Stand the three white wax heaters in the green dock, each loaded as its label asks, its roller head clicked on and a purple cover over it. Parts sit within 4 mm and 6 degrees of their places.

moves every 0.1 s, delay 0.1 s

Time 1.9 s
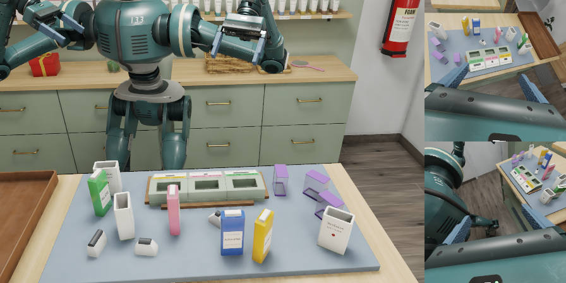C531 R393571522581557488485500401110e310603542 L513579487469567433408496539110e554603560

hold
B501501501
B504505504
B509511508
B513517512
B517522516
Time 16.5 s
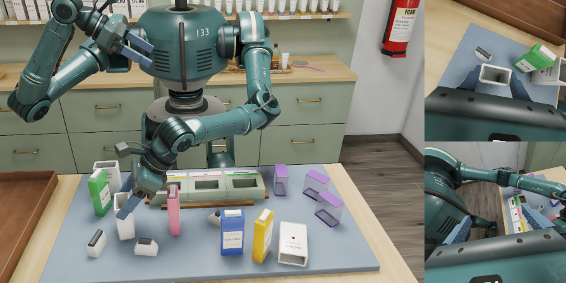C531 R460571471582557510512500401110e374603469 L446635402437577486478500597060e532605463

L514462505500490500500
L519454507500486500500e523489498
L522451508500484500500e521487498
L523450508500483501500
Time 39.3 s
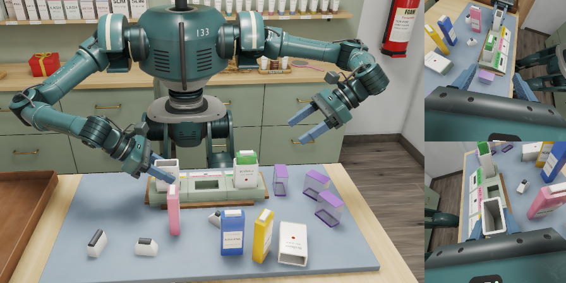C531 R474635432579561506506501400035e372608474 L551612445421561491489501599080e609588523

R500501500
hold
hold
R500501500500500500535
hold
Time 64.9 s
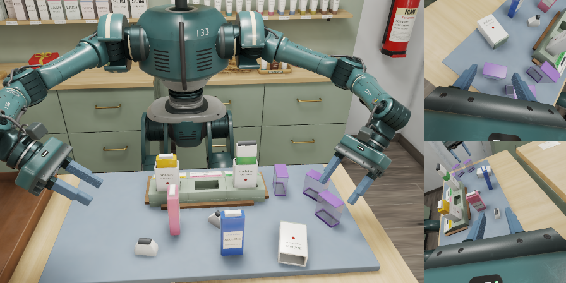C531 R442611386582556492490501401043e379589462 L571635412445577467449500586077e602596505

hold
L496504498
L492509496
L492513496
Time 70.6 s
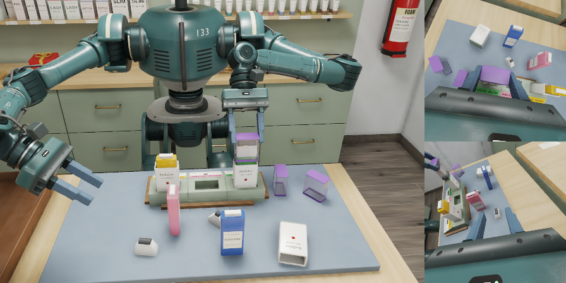C531 R442611386582557492490501401043e379589462 L519613433503577436400499494056e589588484

L500504500
L500502500
hold
R500500500
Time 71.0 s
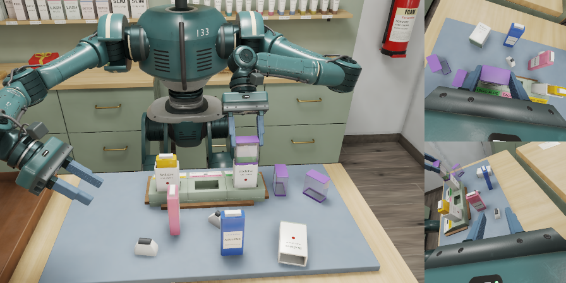C531 R442610386582556492490501401043e379589462 L519615433503577436400499494056e589589484

hold
L500501500500500500524
hold
hold
hold
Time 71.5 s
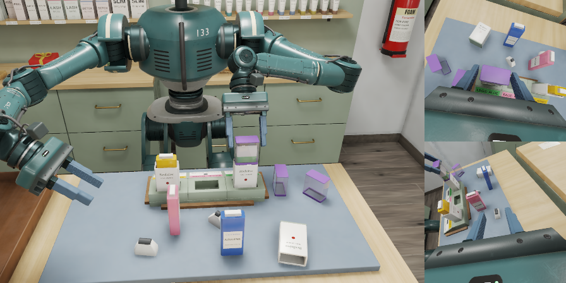C531 R442610386582557492490501401043e379589462 L519615433503577436400499494074e589589484

hold
hold
L500498500
L500487500501500500500
L501477497502500500500
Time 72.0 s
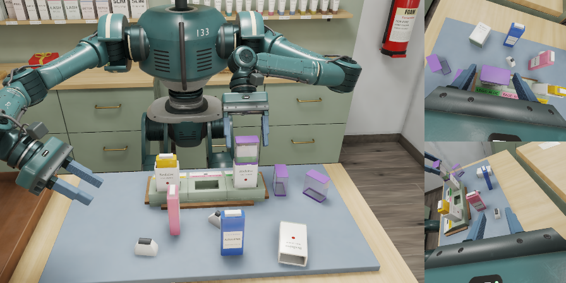C531 R442610386582557492490501401043e379589462 L519615433503577436400499494080e589589484

L507479485507502500500
L515486471513504501500
L521495462516505501500
L522502460517506500500
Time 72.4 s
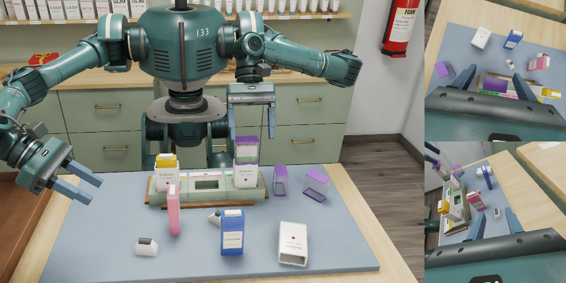C531 R442610386582556492490501401043e379589462 L523607426501584445400499497080e589584483

L520511462517507500500
L519519465517506499500
L518529470517506498500
L515536476517506498500
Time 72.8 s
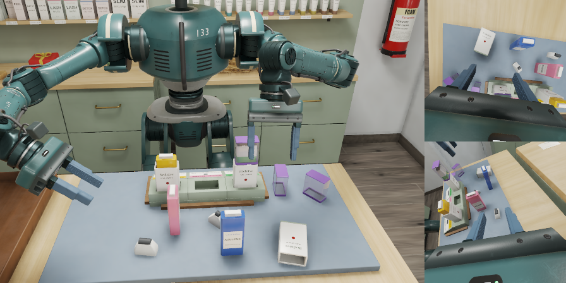C531 R442610386582557492490501401043e379589462 L532611409497595469400499506080e583583477

L512543482517506498500
L510547485517506497500
L509546488515506497500
L508541490512505497500
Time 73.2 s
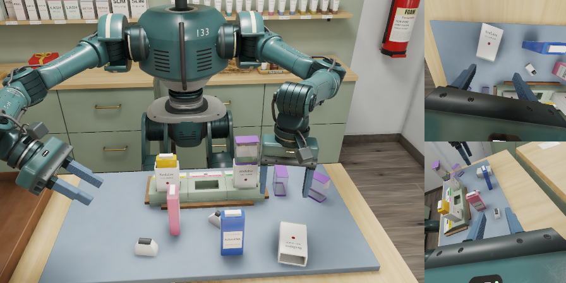C531 R442610386582557492490501401043e379589462 L538628400498600496401498515080e571586469

L506531493507503498500
L504521496504501498500
L502511498
hold
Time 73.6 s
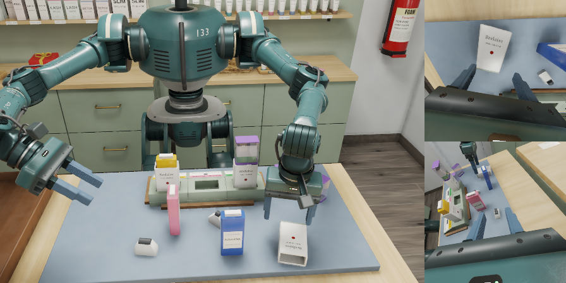C531 R442610386582557492490501401043e379589462 L540642397500600509402498520080e561589464

hold
hold
hold
B501500500
B504500500
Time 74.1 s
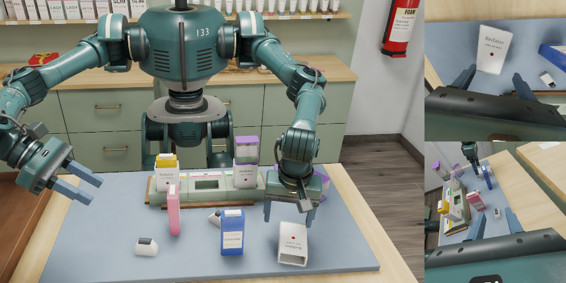C531 R442610386582557492490501401043e379589462 L540643397501600509402499520080e560589464

B506500500
B508500499
B509501499
B509501500
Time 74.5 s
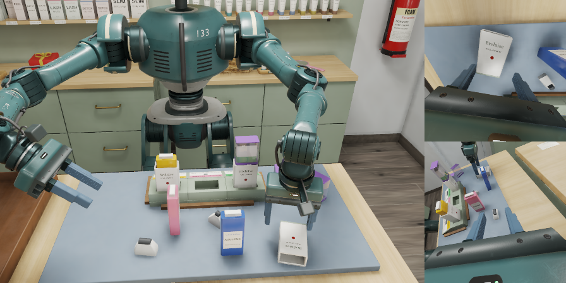C531 R442610384582557492490501401043e379589460 L540643394501600509402499520080e560590462

B508500500
L500500500 B507500500
B506500499
hold
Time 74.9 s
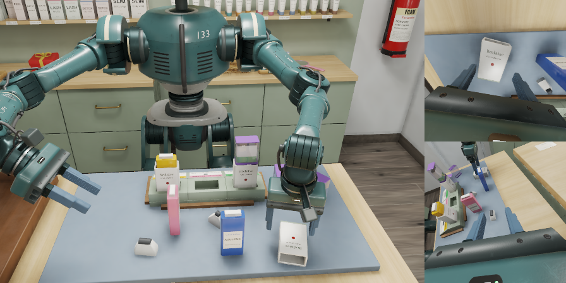C531 R442611380582556492490501401043e379589456 L541643390501600509402499520080e560590458

hold
hold
hold
hold
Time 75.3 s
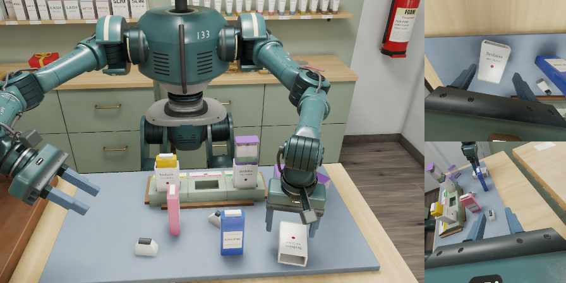C531 R442610379582556492489501401043e379589456 L540643390501600509402499520080e560590457

hold
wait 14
L501500496499500500500
L502501491497500501500
L502504488496500501500
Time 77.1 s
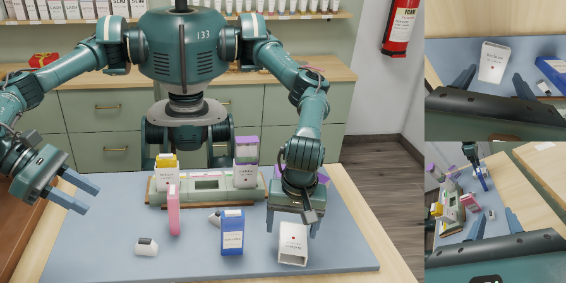C531 R442610379582557492489501401043e379589456 L541643388501600508402499520080e560589457

L502508487495500501500
L502514491
L501518496
L500518498
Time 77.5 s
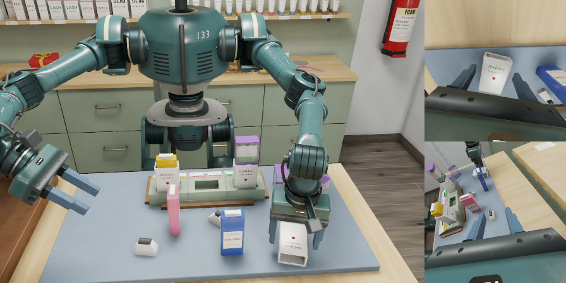C531 R442610379582557492489501401043e379589456 L542648384499600503402499520080e557590456

L500515499499500500500
L501512500
L501508500
L500504500
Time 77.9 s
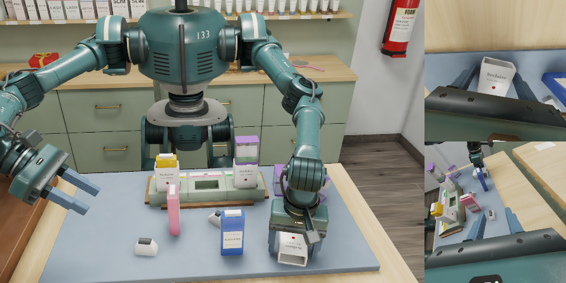C531 R442610379582557492489501401043e379589456 L542654384499600502402499520080e556593456

hold
hold
hold
L500500500500500500476
hold
